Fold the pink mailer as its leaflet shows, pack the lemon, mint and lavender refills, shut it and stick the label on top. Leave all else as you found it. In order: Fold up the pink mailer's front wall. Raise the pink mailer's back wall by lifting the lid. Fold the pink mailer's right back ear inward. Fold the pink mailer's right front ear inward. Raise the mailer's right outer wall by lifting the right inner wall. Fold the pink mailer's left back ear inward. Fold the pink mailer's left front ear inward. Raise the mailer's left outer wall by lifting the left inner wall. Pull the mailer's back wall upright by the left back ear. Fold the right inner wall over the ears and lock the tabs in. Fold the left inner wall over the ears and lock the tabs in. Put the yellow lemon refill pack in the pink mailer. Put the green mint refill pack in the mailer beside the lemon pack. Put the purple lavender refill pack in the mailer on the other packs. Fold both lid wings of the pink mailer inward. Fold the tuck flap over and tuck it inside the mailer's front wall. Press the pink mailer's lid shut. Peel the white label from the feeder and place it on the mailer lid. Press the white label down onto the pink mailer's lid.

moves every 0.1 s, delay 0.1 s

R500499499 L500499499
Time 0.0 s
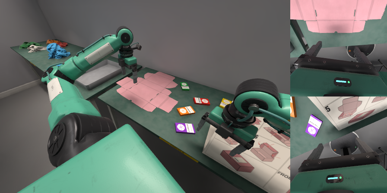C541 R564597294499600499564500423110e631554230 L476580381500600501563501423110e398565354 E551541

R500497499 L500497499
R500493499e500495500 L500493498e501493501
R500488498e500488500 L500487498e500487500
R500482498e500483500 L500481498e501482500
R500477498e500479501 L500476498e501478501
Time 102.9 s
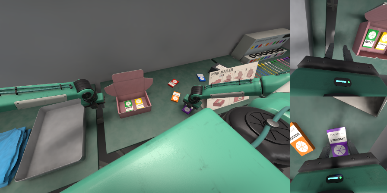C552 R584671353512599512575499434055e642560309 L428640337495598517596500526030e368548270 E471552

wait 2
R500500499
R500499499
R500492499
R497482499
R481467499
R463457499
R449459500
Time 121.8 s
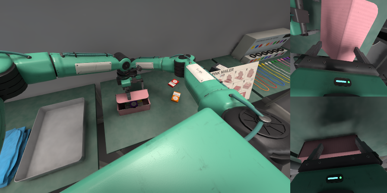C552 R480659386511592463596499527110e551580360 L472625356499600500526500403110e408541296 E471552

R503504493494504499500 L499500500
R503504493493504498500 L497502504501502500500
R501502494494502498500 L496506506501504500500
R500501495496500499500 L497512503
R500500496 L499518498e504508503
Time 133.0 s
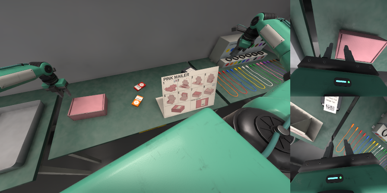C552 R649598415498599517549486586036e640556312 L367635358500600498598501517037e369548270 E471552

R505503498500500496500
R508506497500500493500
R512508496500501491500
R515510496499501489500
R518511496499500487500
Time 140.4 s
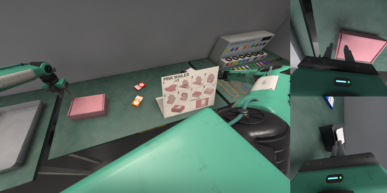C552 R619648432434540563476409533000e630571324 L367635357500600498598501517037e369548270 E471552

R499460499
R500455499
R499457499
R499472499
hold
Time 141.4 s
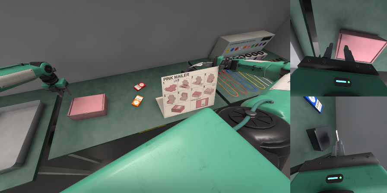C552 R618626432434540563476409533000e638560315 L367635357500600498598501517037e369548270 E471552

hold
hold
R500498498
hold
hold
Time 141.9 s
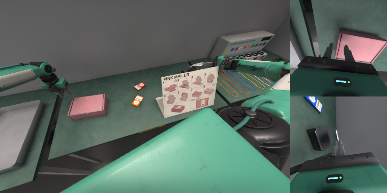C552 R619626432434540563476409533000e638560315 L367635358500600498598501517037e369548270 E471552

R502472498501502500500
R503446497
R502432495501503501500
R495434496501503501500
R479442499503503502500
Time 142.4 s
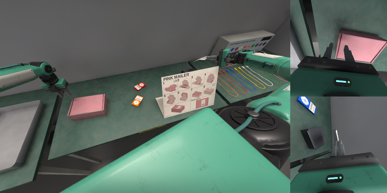C552 R619608431435539565477408533000e642554307 L367635357500600498598501517037e369548270 E471552

R462451501505503504500e506497487
R449462500506502505500
R443469497507502505500
R440480493506503505500
R437487490506503505500
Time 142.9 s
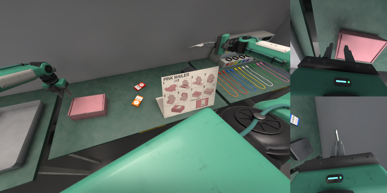C552 R599585431437530572485405526000e645551300 L367635358500600498598501517037e369548270 E471552

R435493488506502505500
R437496488506502505500
R448498489505502504500
R459498490503502502500
R465498491502501501500
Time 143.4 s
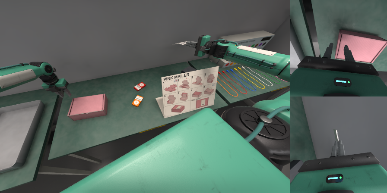C552 R568581426439517577494402517000e645555302 L367635358500600498598501517037e369548270 E471552

R461498491501501501500
R450497490501502501500
R440497487501503500500
R436497485501503500500
R436498483500503500500
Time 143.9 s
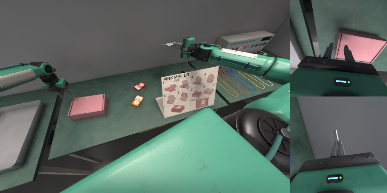C552 R543580422442515580496401515000e640558311 L367635358500600498598501517037e369548271 E471552

R438499480498503498500
R439500477496502497500
R440502474495502497500
R440503473495503497500e458489543
R440502473495503497500e450487544
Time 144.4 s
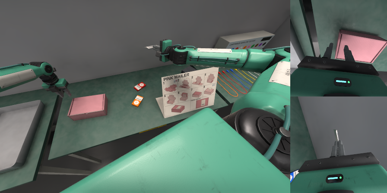C552 R511581411446521582493402520000e626555331 L367635358500600498598501517037e369548270 E471552

R440502473496503496500e445488543
R441503473495503496500e440490540
R441503472496503498500e437490536
R442504471e433495531
R443506469500502500500e431501527
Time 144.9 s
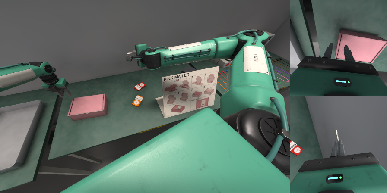C552 R479583397452530582489405529000e598548352 L368635358500600498598501517037e369547270 E471552

R445509466501503500500e427505522
R447514463501503500500e427508517
R449515462501503501500e428511511
R451514462501503501500e429515505
R452519461501503500500e427518499
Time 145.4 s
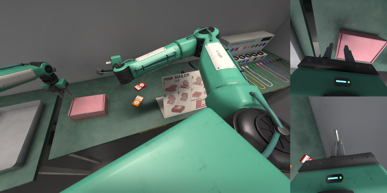C552 R450590379456530585490405528000e561552363 L368635358500600499598501517037e370548270 E471552

R452520462501503500500e431520494
R455526464501502501500e434524488
R459536467501502501500e442530485
R463542471501502501500e446531481
R467547473501503500500
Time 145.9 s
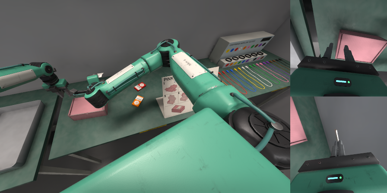C552 R426603360461528588493404527000e525563359 L368636357500600499598501517037e370548270 E471552

R469549475501503500500
R470549475501502500500
R470550475501502501500e462536468
R475542479501502501500
R487522488
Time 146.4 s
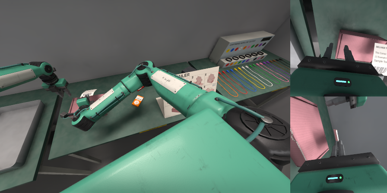C552 R408629347465526590495403525000e501582344 L368635357500600499598500517037e370547270 E471552

R498506497
hold
hold
R501498500
hold
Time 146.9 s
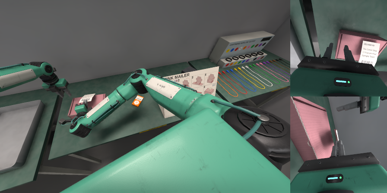C552 R404636344466525591495403525000e497587340 L368635358500600498598501517037e370547270 E471552

R501499501
hold
R502499501
R502499500
hold
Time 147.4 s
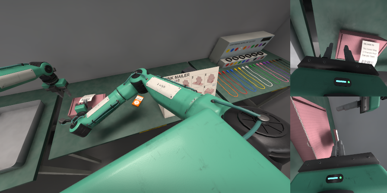C552 R404636344466525591495403525000e497587340 L368635357500600499598500517037e370547270 E471552

hold
R502504499 L513500501
R502513497 L531503504
R503520495 L544505506
R503524493 L547506507
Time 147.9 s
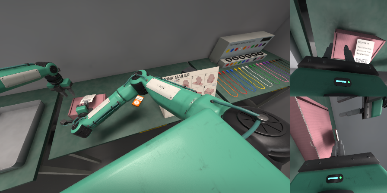C552 R405639344466525591495403525000e497589340 L376637359500600499598500517037e371547272 E471552

R502523492e497513492 L547506507e516502518
R502520492e496510492 L546507506e519502517
R502513495 L541514505500499499500e517508515
R502506497 L532525502e515516514
R501502499 L520527500
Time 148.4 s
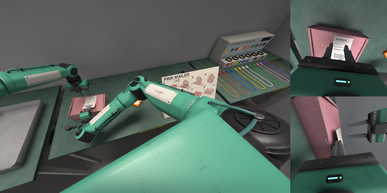C552 R405649341466525591495403525000e496595336 L398643362500600499598500518037e379548279 E471552

R501500499 L508520500
L502513499501500500500
R501499499500499500510 L500510499
R501498499500499500509 L500508499
R501497500
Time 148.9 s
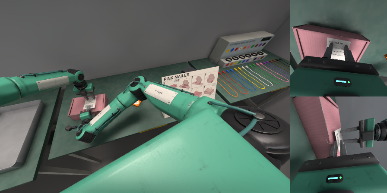C552 R405649341465525590495403525010e495595336 L401650363500600500598500518037e381553282 E471552

R502497497
R504497491
R507496482500498500500
R510495475500495500500 L501507498
R518487478500493500500e509491511 L501503498
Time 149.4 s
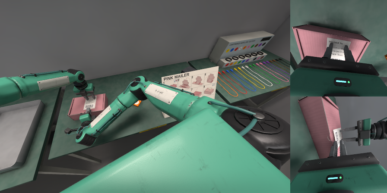C552 R407648335463525589494403525009e496595337 L401650363499600500598501518037e381553283 E471552

R527474487500493500500e517481521 L501496497
R533465498500493500500e526473529 L503493487
R536463505500494500500e532472530 L507493472e483494483
R538464510500494500500e536470530 L507498471e481500485
R538466513500493500531e540469528 L504505483e491507494
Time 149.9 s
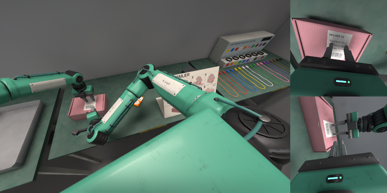C552 R423634331452526584491403524009e506585347 L403649355500600499598500518037e377551278 E471552

R539471516500493501500e545469526 L502508495
R542475518500494501500e549471523 L501507499
R544479518501494500500e552471520 L501502499
R544482517501494500500e556472517 L501495498
R533487512500495500500 L503492488
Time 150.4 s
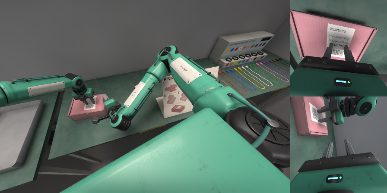C552 R444620340442525577488403523040e530569360 L403651353500600500598500518038e375551276 E471552

R516493505 L505491474
L505498471
L502506482
L501510494
L501510499
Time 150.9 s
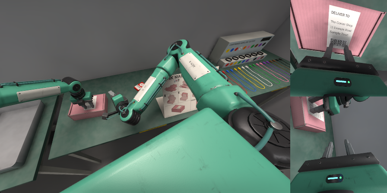C552 R450618343439526575487403523040e542564363 L405651344500600500598500518037e370548271 E471552

L501501500
L501493499499500500540
L492476501499500499540e498487496
L479456503500500500530
L463453502501500500500
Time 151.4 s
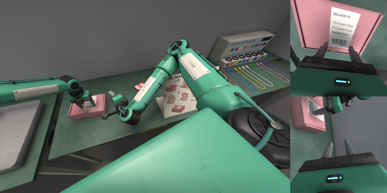C552 R450618343439526575487403523040e542564362 L402645344500600499598500518078e370547270 E471552

L450464500
L440473499e486496481
L438478499e489498484
L438478498e490500485
R501499499 L439478498e492503489
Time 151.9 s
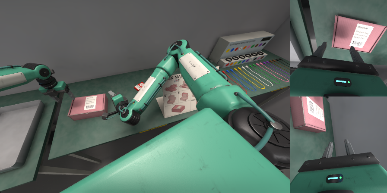C552 R450618343439526575487403523040e542564362 L374628345500600499598500518080e362540259 E471552

L455484498e496503494
L480493498
hold
hold
hold
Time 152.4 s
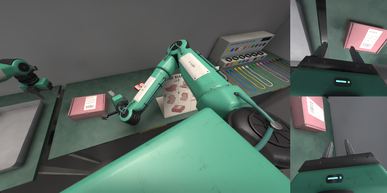C552 R450618343439526575487403523040e542564362 L359623344501600499598500518080e359540255 E471552

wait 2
R501500499 L502499500
hold
R501500499 L502499500
R501500499
hold
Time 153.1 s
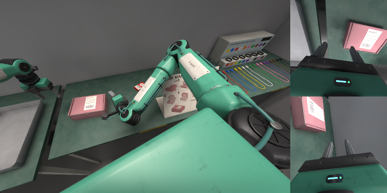C552 R450618343439526575487403523040e542564362 L359623344500600499598500518080e359540255 E471552

hold
hold
hold
hold
hold
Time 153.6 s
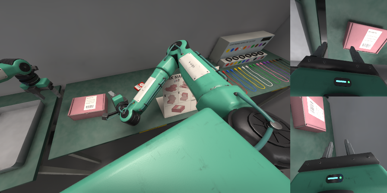C552 R450618343439526575487403523040e542565362 L359623344500600499598500518080e360540255 E471552

hold
hold
hold
hold
hold
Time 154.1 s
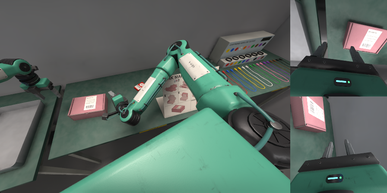C552 R450618343439526575487403523040e542565362 L359623344500600499598500518080e360540255 E471552

done
